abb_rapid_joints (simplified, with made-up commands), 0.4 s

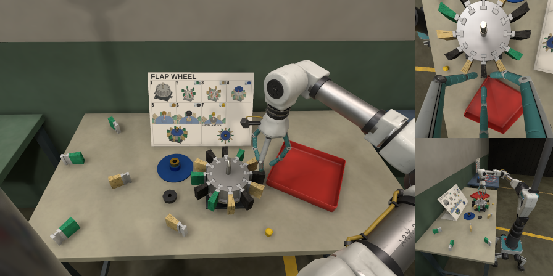R joints 112 63 -97 100 -81 98 -112, 501 -299 147, 0 0 -100, 86 -52 0, 35, tips 0 -24 199, 21 12 199, -21 12 200. Torso joints 297. Base. Camera -1 -86 752, 72 -4 -69, -5 -100 1
MoveAbsJ [111.9,63.3,-96.7,99.9,-81.0,97.6,-112.2], v10, fine, tool0;
g_MoveTo 35.3;
Set_thumb [0.0,-24.3,199.5];
Set_index [20.8,11.9,199.1];
Set_middle [-20.7,12.0,199.6];
Set_torso [296.8];
Set_base [0.0,0.0,0.0];

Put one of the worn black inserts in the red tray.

MoveAbsJ [111.3,63.5,-96.9,100.1,-81.4,96.9,-112.2], v10, fine, tool0;
g_MoveTo 32.2;
Set_thumb [0.0,-22.3,199.2];
Set_index [19.9,11.1,199.6];
Set_middle [-19.5,11.6,199.2];
